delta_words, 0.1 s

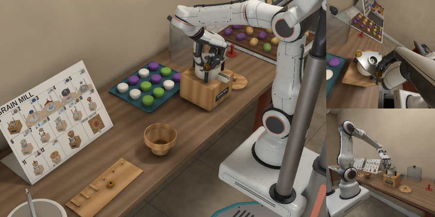R 189 1058 1585, 1 100 -2, 83 0 56, 25, tips 20 43 177, 35 89 179, 8 90 178, -14 57 87, -30 57 78. Base. Camera 1275, 1 63 78, 100 -1 0

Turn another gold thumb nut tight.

R right 1 up 1 near 1 ccw 27 tipleft 1 open 3t501499500i499502499m501501500r500500502l501498504 B500500500
